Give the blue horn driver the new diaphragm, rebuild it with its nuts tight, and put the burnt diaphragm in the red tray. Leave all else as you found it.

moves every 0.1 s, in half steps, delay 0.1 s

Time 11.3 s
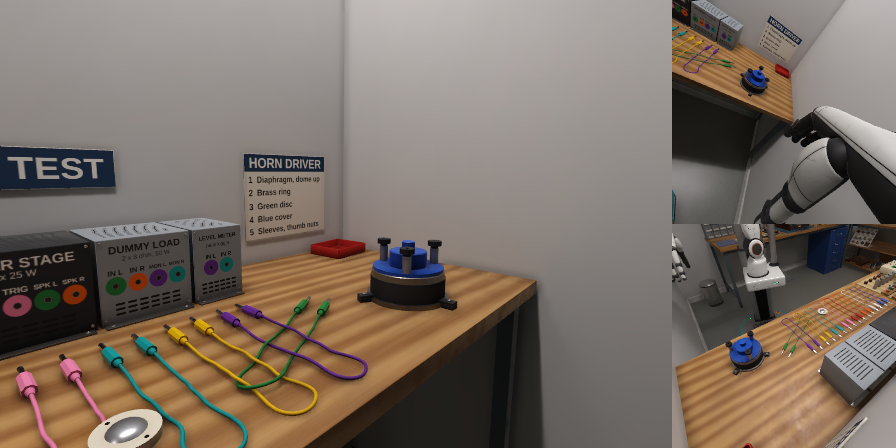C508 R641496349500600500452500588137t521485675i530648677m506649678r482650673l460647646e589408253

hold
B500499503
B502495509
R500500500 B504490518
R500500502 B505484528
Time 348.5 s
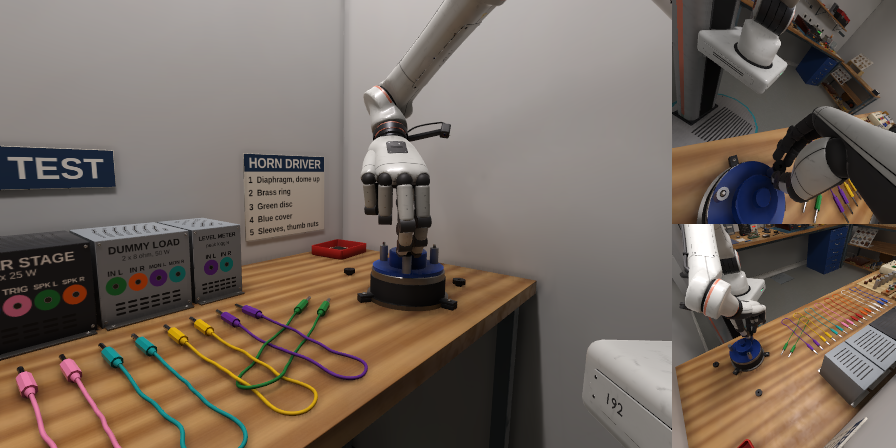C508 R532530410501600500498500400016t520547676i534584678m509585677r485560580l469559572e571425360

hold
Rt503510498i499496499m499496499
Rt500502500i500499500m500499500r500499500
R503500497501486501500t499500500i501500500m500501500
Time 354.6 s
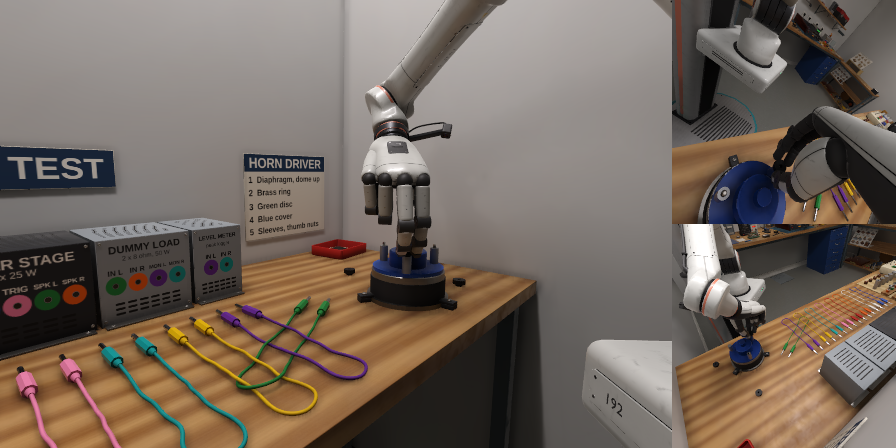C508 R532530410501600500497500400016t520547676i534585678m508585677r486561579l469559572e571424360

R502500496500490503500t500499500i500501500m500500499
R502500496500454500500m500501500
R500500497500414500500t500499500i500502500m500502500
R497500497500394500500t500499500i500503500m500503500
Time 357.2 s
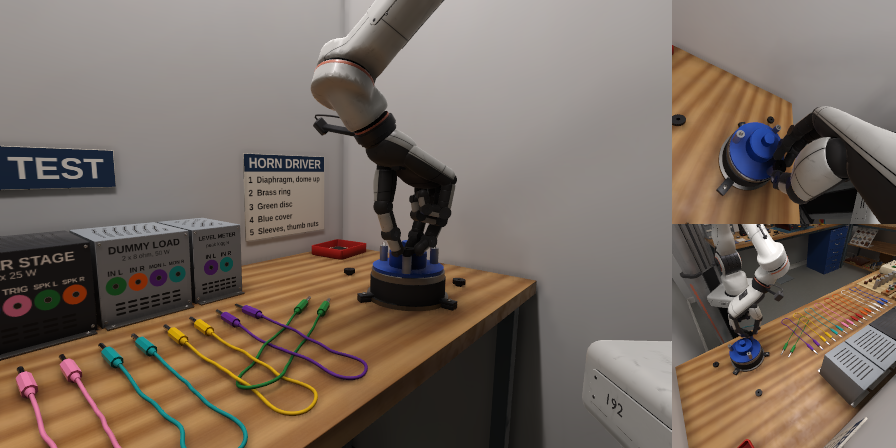C508 R532530409500600500588500547016t521547675i533584677m509584677r486557589l470556581e572413333

Rt502517495i499493498m499493497r500501496l500501497
R503498500500508500500t502520494i498492497m499491496r500501496l500501497
R503498500500546500500t502522493i498491497m500490496r499501496l500501497
R503498500500588500500l500501497
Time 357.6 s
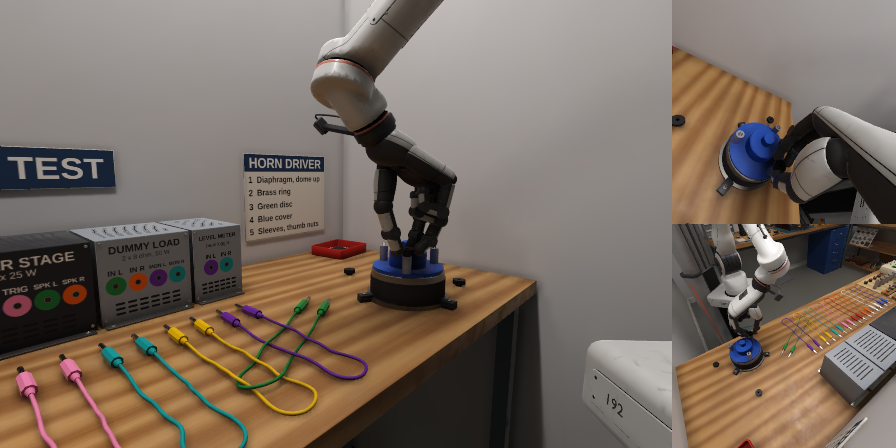C508 R532530409500600500589500545016t522547676i533585677m508584677r486558584l470558576e572413333

R503500500500606500500r499502498l500501498
R503500500500612500500l500501498
R504498499500610500500
R504500499499612501500r500502499
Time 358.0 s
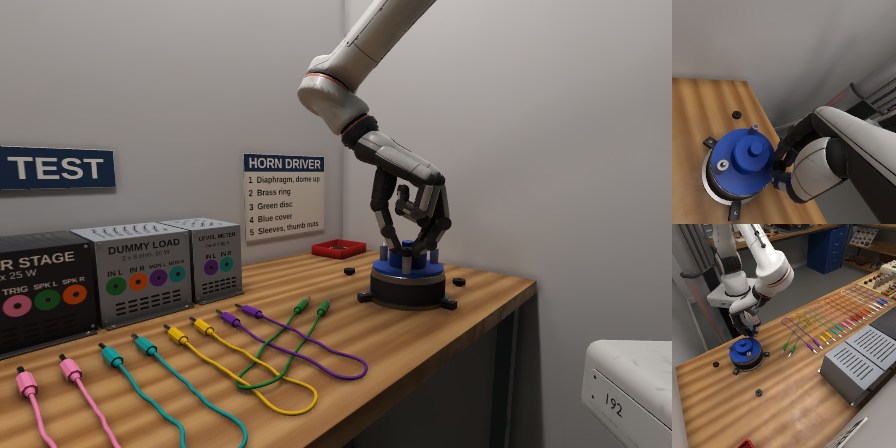C508 R532530409500600500599500485016t521547676i533584677m509585677r486559581l469559573e563420346

R503500497499610501500
R503498497499610501500
R503498497499614501500t507522493
R502498496500606503500
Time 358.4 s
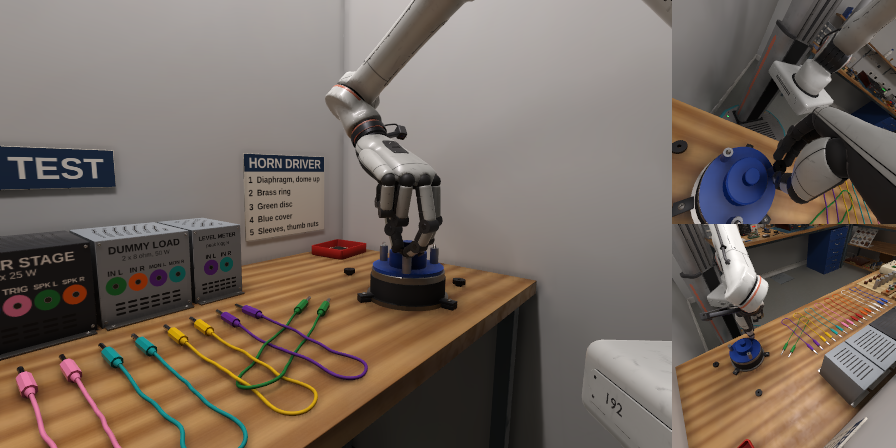C508 R532530410501600501547500412016t517548675i533584677m509585678r486561580l469559572e565426358

R502498496498568504500t510522493m499488495
R500498497498524504500
Rt512522493
R499498496
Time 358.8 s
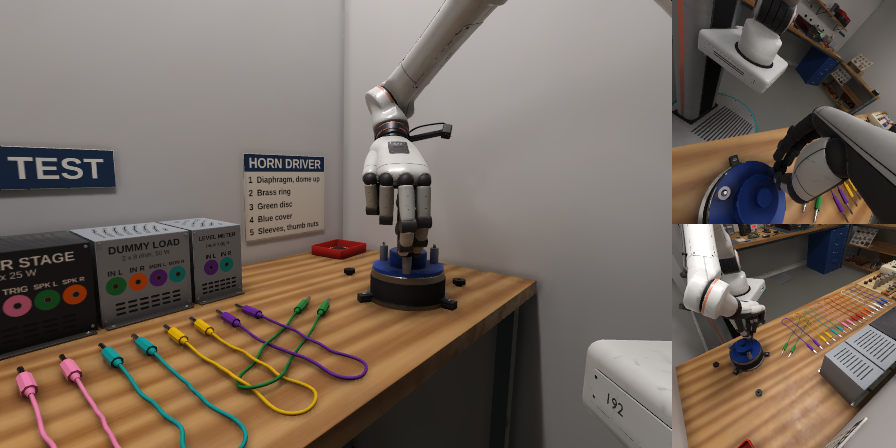C508 R532530410501600500498500400015t516548675i533583677m509586678r486561580l469559572e571425360

Rt509517495i499494498m499491496
Rt503506499i500498500m500497499
Rt499500500i500501500m500501500
Rt500499500m500502500
R500496497t500499500i499502500m500502500
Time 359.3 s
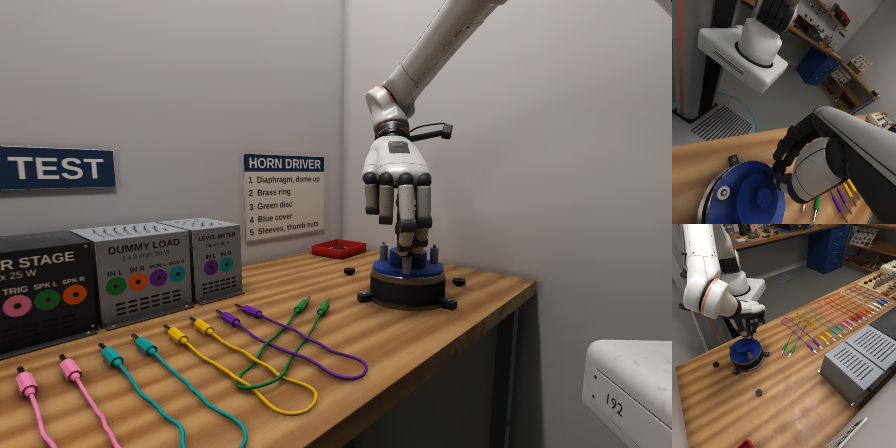C508 R532530410500600500499500400017t516547676i534584677m509586678r486561580l469559572e571424360

R500480497t501498500i500502500m500503500
R503462500t502495500i500506500m500506500r500499502l500499502
R511460512500494500500t504495500i500506500r500500505
R523468528500486500500m500503500r500498505l500499506
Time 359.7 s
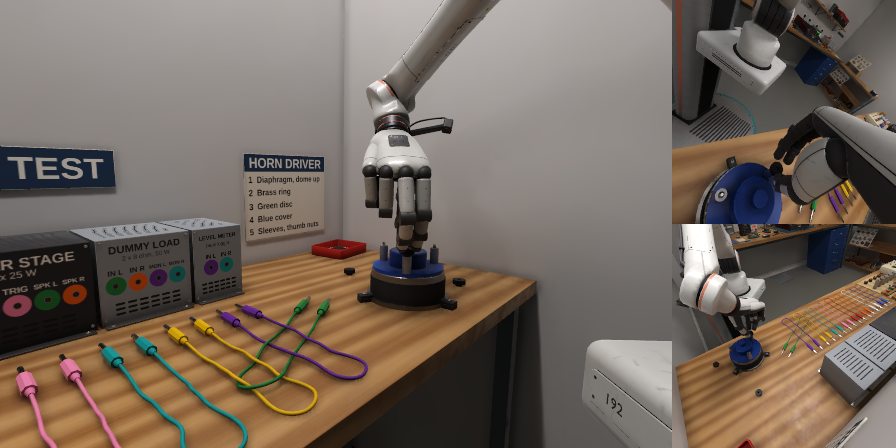C508 R532526409500600500498500400024t516544676i533587677m509590678r486561580l469559572e572423358

R540480548500474500500t503499501i500502501r500497509l502496506
R554486559501462499500i500501501l501498507
R560494564500456497500i500501500r500499507l501499506
R563496561500452497500t501500500r500500503
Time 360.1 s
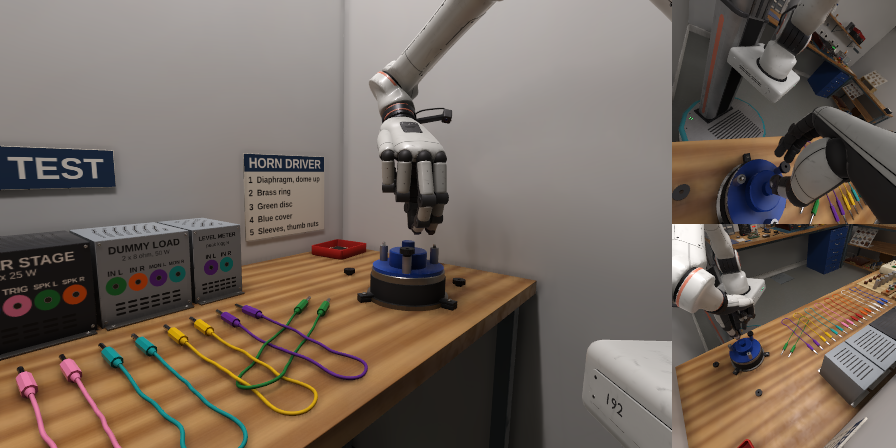C508 R539521417499600500513500401032t520540676i533592678m509593678r486558588l469556579e572426362

R565502557500448497500r500500502l501500503
R564506553500448497500r500500501
R560524545503448497500
R554544540503448497500
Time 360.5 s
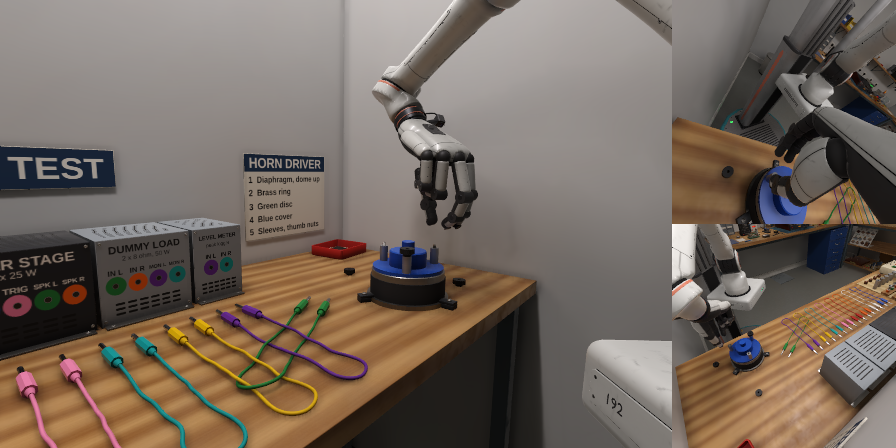C508 R554521432499600499551500414032t521540677i533593678m509593678r486557593l470555584e572429367

R538562525501454499500
R525572515501458499500
R514570506503468497500
R506558500503478497500
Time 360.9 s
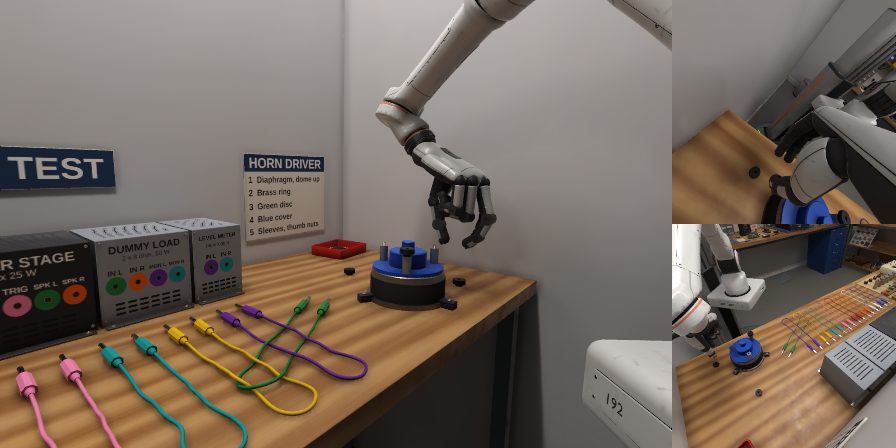C508 R563533438499600499578500438032t521540677i533593678m509593678r486557594l470555585e572430368

R501544499501486499500
R501532499500492500500
R501516499
hold
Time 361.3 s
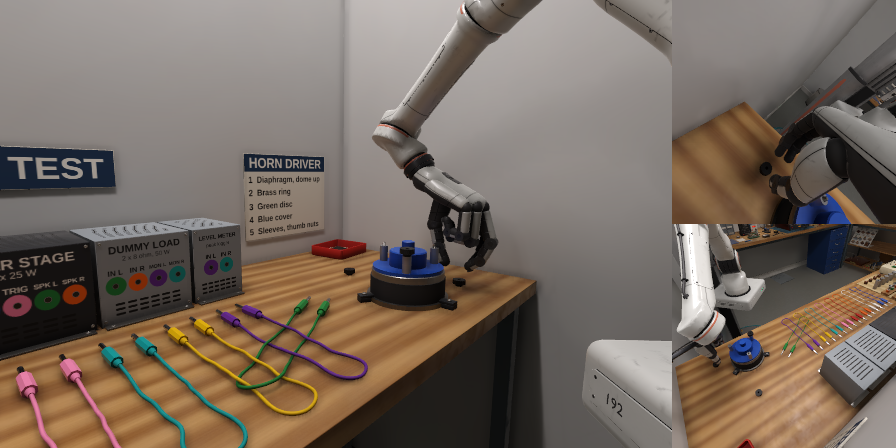C508 R564544439500600499585500447032t521540677i533593678m509593678r486557594l470555585e570432369

R500498497
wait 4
R500498497
hold
hold
hold
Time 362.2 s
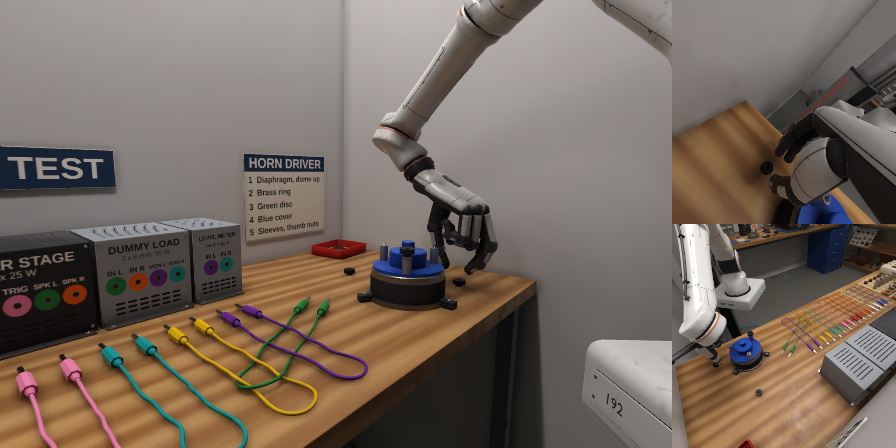C508 R564545438500600499585500448032t521540677i533593678m509593678r486557594l470555585e570432369

R507510507
R512522513
R510530510
R503530503
R501522499
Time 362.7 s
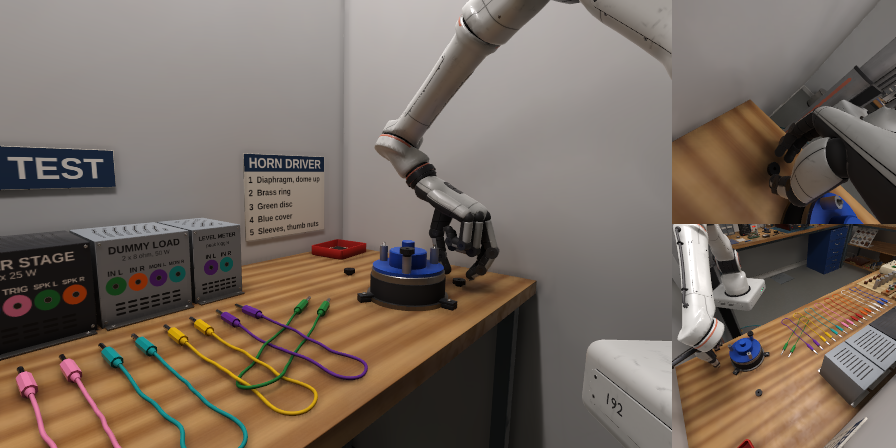C508 R565549441500600499585500448032t521540677i533593678m509593678r486557594l470555585e570435372

R501514499
R500506497
hold
hold
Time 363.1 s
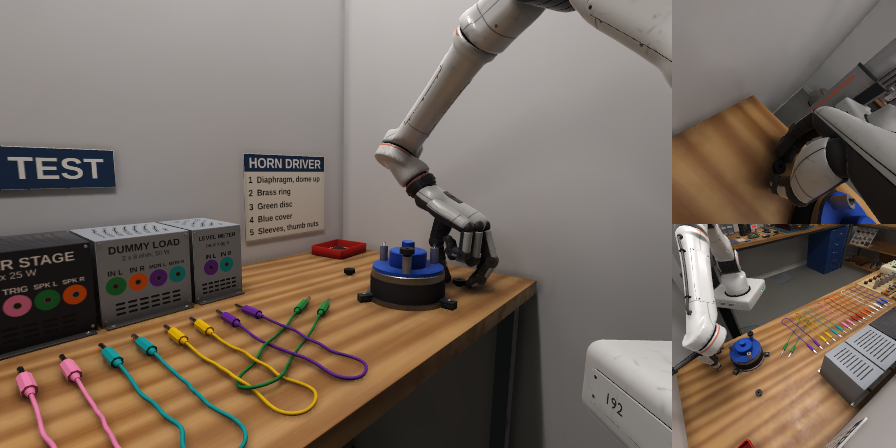C508 R565553441500600499585500448032t521540677i533593678m509593678r486557594l470555585e569436373

hold
Rt500505500i500496500m500494500
Ri500490500m500490500
Rt500505500m500495500
Rt500504500i500495500m500495500
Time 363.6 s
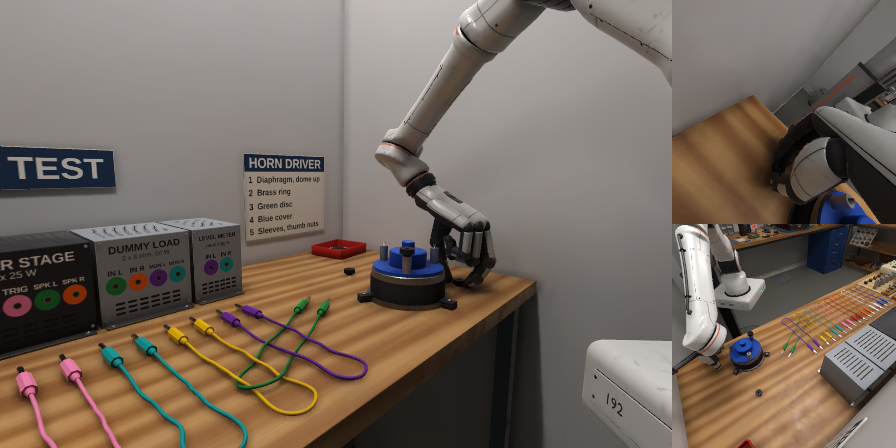C508 R565553441500600499585500448024t521543677i533588678m509588678r486557594l470555585e569436373

Rt500502499i500500499m500499499
Rt501506498i500499499m500497499r500500498l500500498
Rt501509497i499497498m500497498r500500496l501500496
R501496499t501509498i499496499r500500496
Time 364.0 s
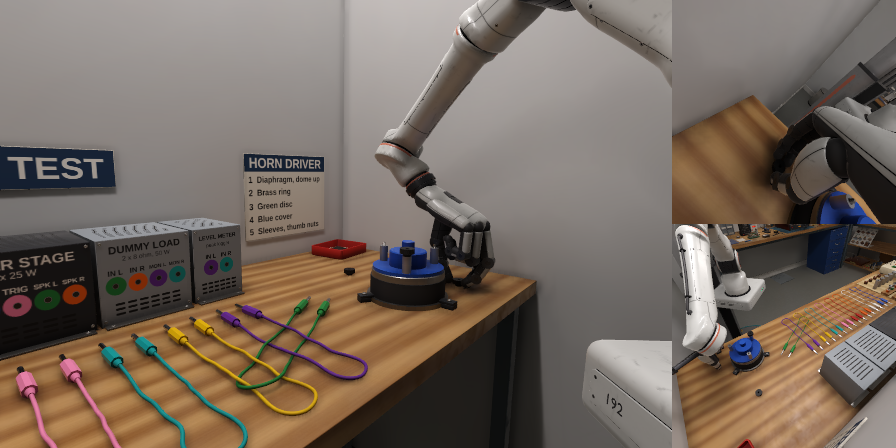C508 R565553441500600499585500448019t522545676i534586678m509584678r486557593l470556584e569436373

R501484499t500505499m500498499r500500496l501501496
R500470500501498499500r500500496l501501496
R499458499501486499500r500500496
R499450499500472500500r500501496l500501497
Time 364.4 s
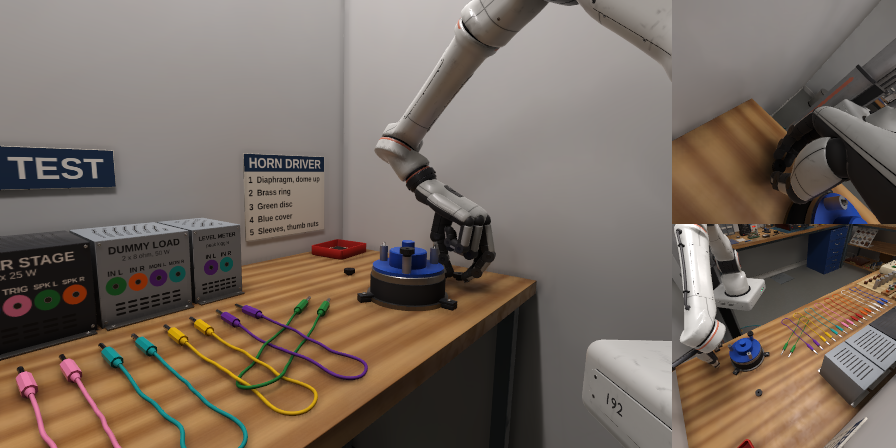C508 R565550441500600500585500448018t521546676i534586678m509584677r486557588l470556579e570435372

R499446496500458500500r500501496l500501497
R499450496500446500500t501507498m500497499r500501496l500501497
R496458496500442500500t501508498i499495499r499501497l500501497
R495462494500442500500r499501498
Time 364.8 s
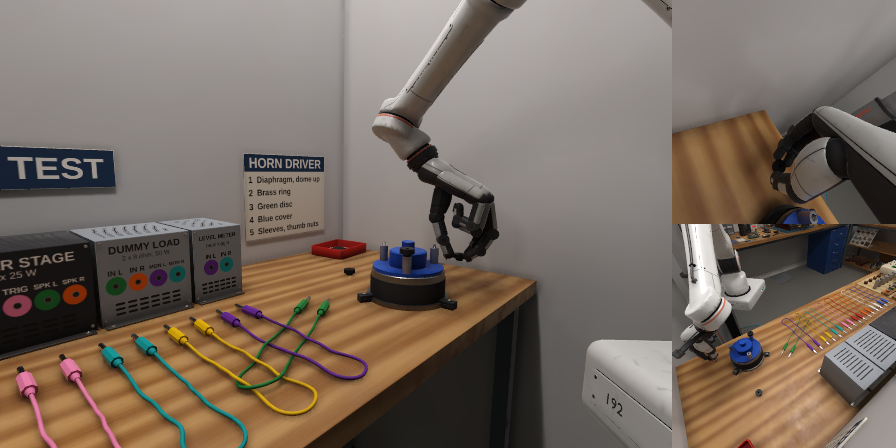C508 R565538440499600500598500482018t521546676i534586678m509584677r486558582l470558574e571426362

R492464494500440500500t501508498m499496499r499502498l500501498
R492464491501440499500l500501499
R489466488501442499500r500502499
R486468488500440500500
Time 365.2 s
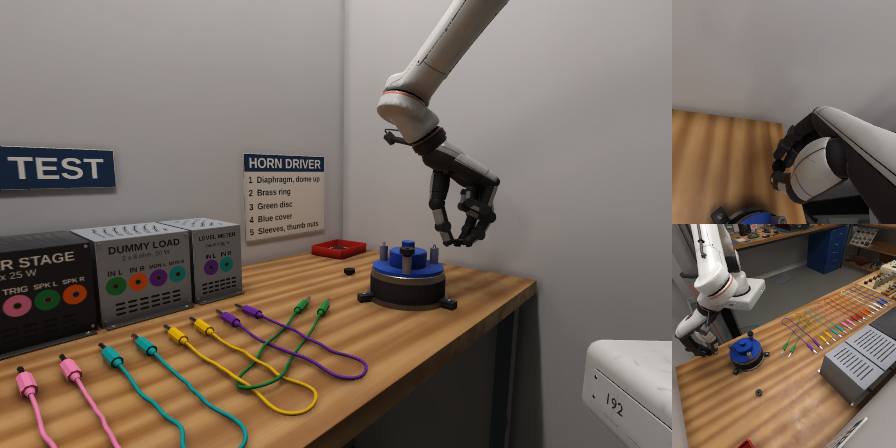C508 R563531439500600499596500527018t522546676i533586678m508583677r486560580l469559572e576417349

R485470487500440500500
R485472484501440501500
R481474482501440501500
R478478480501442501500
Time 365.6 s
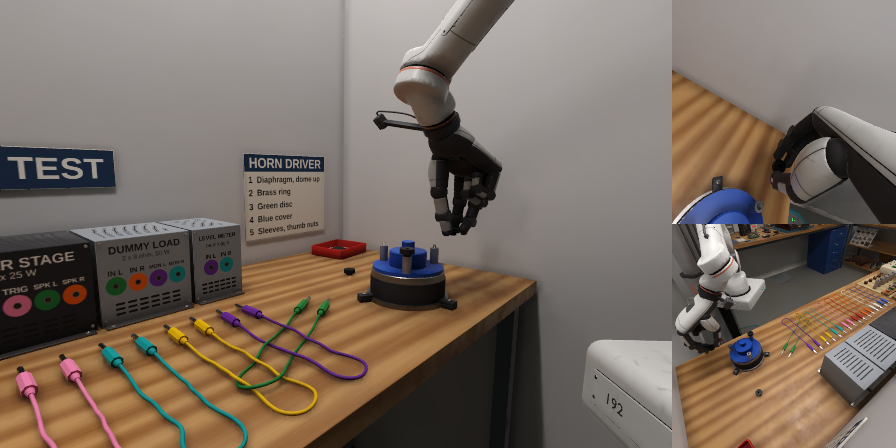C508 R560525437501600499573500568018t522546676i533586678m508583677r486560580l469559572e583411335

R475486477501442501500
R474488475501440501500
R472494474500444503500
R471498472500448503500
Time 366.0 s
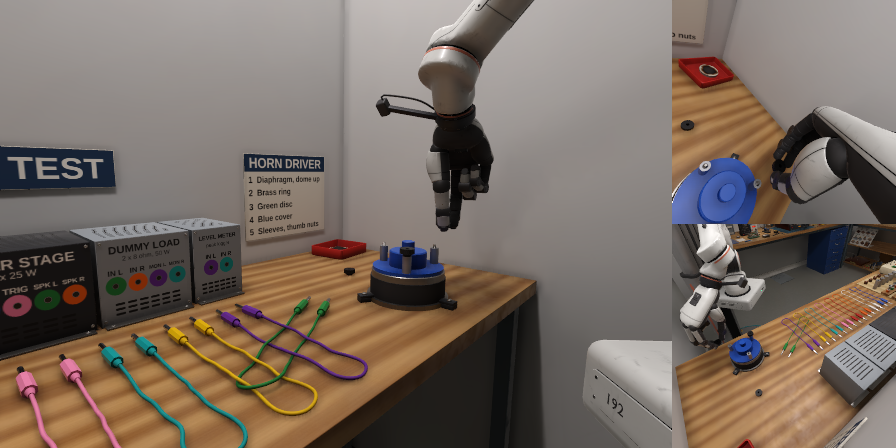C508 R554522432501600500536499593018t522546676i533586678m508583677r486560580l469559572e590408322

R474506475500454503500
R481514480500464503500
R489522488499478501500
R497526494499492501500
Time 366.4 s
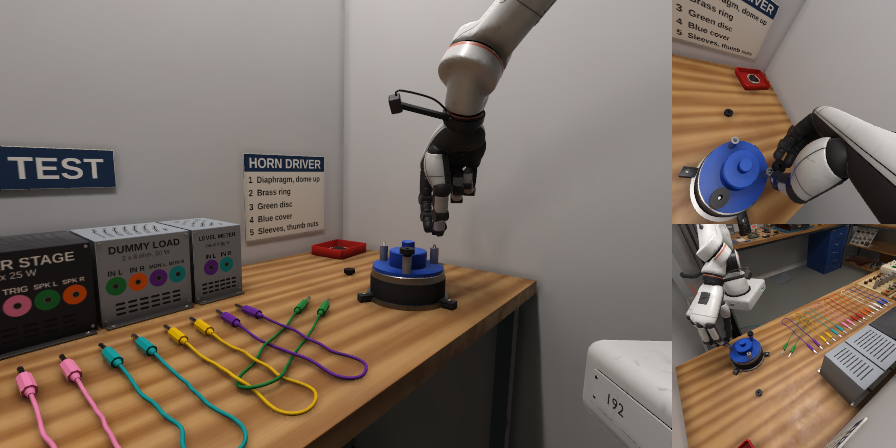C508 R549524427501600500504500600018t522546676i533586678m508583677r486560580l469559572e594407316

R500516500t500507498m501498499
R500504500t499505499m501499500
hold
hold
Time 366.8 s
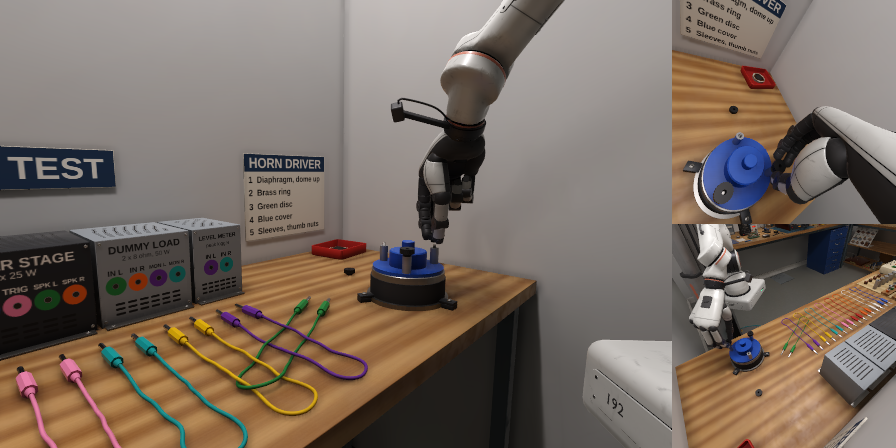C508 R549527427501600500503500600018t521545676i533585678m509584678r486560580l469559572e593407317

R501502501500498500500t501506499i500496499
R501504504500494500500
R500508503
R500510500
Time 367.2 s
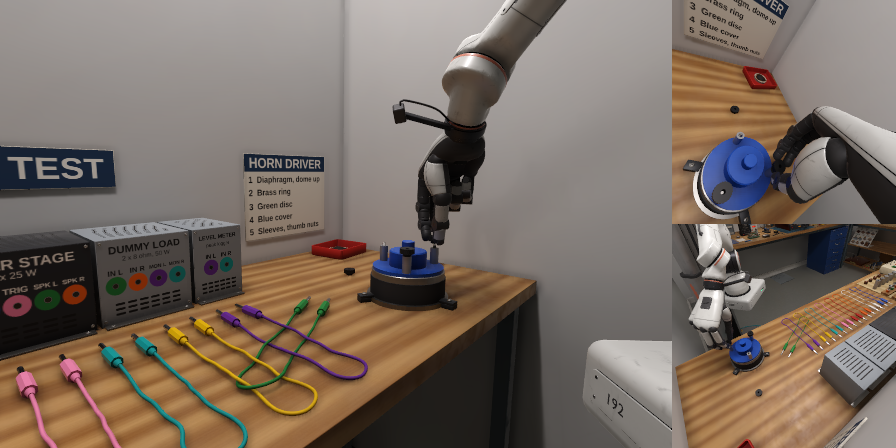C508 R549528427501600500500500600018t520545677i534585678m509584678r486560580l469559572e593407318

hold
R501502499
Rt502508498m499497499
Rt502506498i499497499m499498499
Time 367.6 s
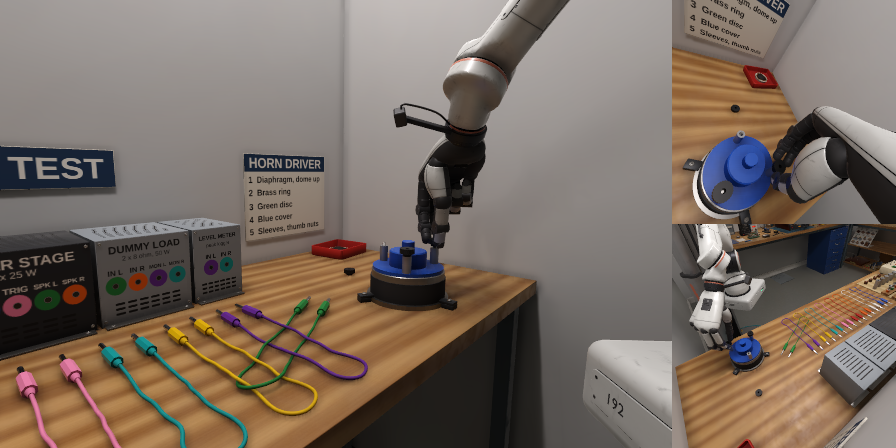C508 R549529427500600500500500600018t521545677i534585678m509584678r486560580l469559572e593407318

Rm500498499
hold
R500500500
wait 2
R500502500499530499500t502508498i499496499
R500502500499558499500t502509498m500498499
R500500500501570499500t502511498i499495499m500497499
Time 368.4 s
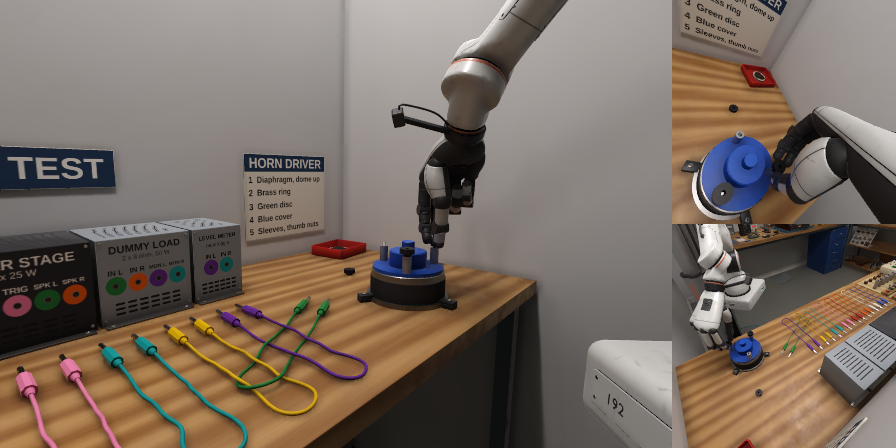C508 R549529427500600499508501600018t521545676i534585678m509584678r486560580l469559572e592408319

R500500500501582499500t502512497i499495498m500496498
R500502500499594499500i499494498
R500502500499604499500
R500500500499610499500t503513497m499497499
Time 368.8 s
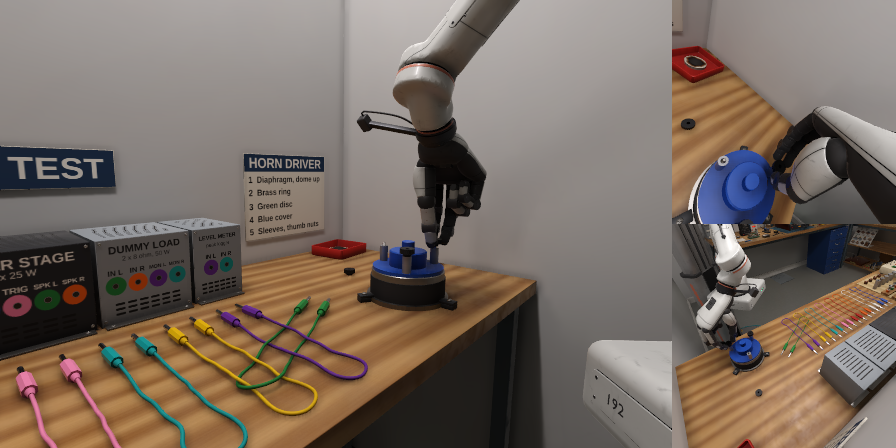C508 R549529427499600500564501577018t521545676i534584678m509583677r486560580l469559572e584410329

R500500500497610497500
R500502500497610497500
R501502499499612499500
R501502499497614500500
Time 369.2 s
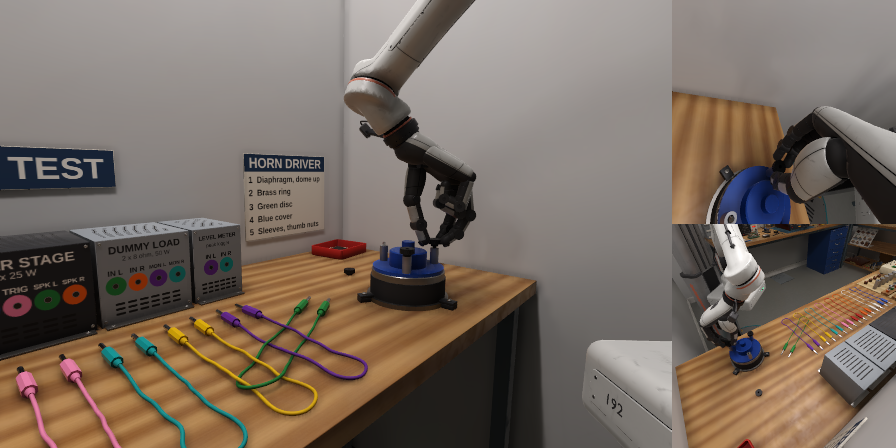C508 R549529427500600500600500505017t521545677i534584678m508583677r486560580l469559572e570418347

R501502499499612501500
R501502499499610501500
R503502497499612501500
R503502497499610501500
